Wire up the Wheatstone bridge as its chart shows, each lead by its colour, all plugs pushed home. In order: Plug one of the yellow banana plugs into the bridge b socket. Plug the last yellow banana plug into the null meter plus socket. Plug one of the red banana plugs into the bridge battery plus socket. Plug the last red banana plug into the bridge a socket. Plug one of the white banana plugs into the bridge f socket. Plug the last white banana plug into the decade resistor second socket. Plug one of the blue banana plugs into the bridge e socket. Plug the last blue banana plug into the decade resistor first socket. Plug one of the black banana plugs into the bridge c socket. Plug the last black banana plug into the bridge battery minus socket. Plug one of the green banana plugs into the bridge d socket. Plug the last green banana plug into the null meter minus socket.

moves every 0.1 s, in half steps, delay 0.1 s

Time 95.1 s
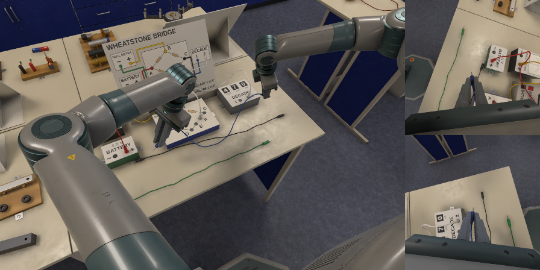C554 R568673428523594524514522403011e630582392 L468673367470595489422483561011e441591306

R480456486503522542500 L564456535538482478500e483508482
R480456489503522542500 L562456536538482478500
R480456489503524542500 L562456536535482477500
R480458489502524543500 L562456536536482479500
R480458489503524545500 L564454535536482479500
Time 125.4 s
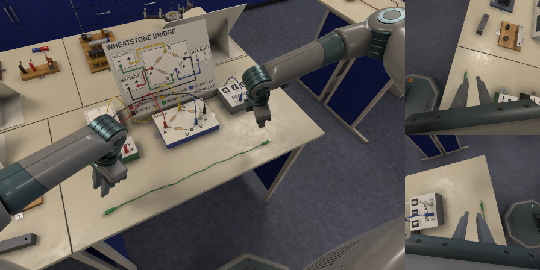C554 R560678395530593522518517403024e620583393 L427678324466593486427484567024e412589259

R542510481499478454500e428506495 L501510478462520522500
R542526481498478457500e425518494 L505526476462518522500
R545544481499480459500 L507546473464518521500
R538566485499482462500 L506568478468518521500
R526578492498484464500 L504580484470516520500
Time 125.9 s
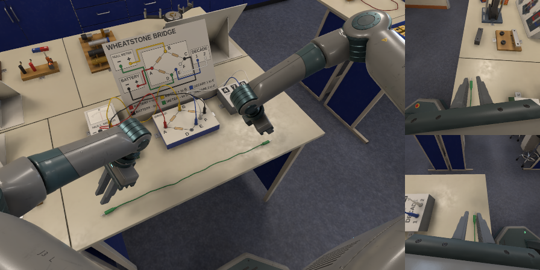C554 R569683392552581527536508407024e607586392 L427683319451581469439493579024e418591274

R514576497498486469500 L501576490475514517500e545556566
R508562498499488478500 L500562493481510511500
R503538498499492487500 L500538496488508507500
hold
hold
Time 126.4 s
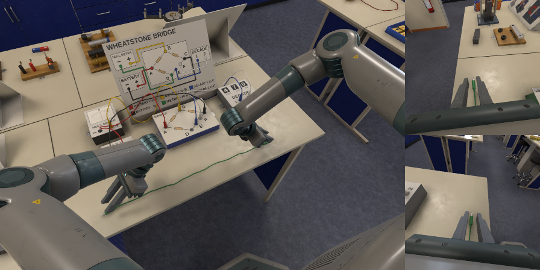C554 R571696391563571531544500410024e595597389 L427696318441571462446500584024e425601285

R503500498
hold
hold
hold
R501510497500498500500 L500510500502502499500
R501522497503496501500 L500522500502504499500
